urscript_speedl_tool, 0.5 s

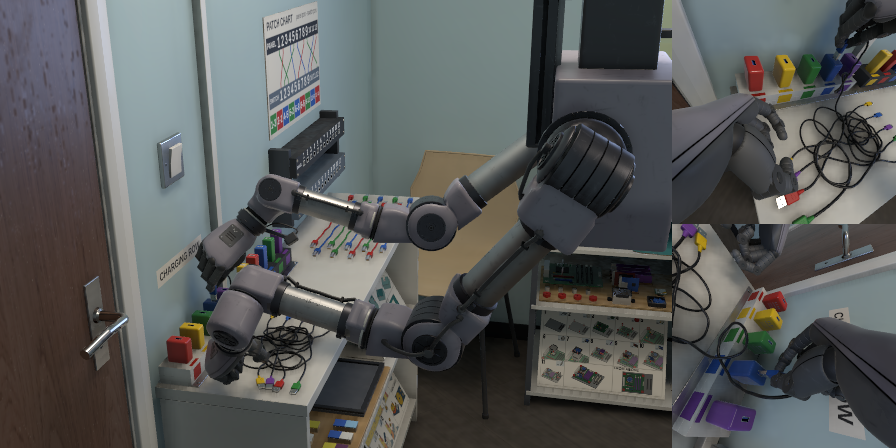R -268 666 1515, -48 83 29, -49 2 -87, 0, tips 19 40 124, 21 56 123, 5 34 76, -11 32 67, -26 33 61. L -175 741 1325, 47 70 53, 88 -31 -36, 13, tips 16 -27 108, 23 -66 110, 5 -44 74, -11 -40 66, -27 -37 59. Base. Camera 785, -1 34 94, 100 3 0

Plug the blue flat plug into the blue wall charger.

speedl(in_tool([0.000, -0.002, 0.002, 0.00, 0.02, 0.00]), a=5) # right
rq_move(255) # right
set_thumb([0.000, 0.000, 0.000]) # right
set_index([0.000, 0.000, 0.000]) # right
set_middle([0.000, 0.000, 0.000]) # right
set_ring([0.000, 0.000, 0.000]) # right
set_little([0.000, 0.000, 0.000]) # right
speedl(in_tool([0.000, 0.000, 0.000, 0.00, 0.00, 0.00]), a=5) # left
rq_move(220) # left
set_thumb([0.000, 0.000, 0.000]) # left
set_index([0.000, 0.000, 0.000]) # left
set_middle([0.000, 0.000, 0.000]) # left
set_ring([0.000, 0.000, 0.000]) # left
set_little([0.000, 0.000, 0.000]) # left
set_base([0.000, 0.000, 0.000])
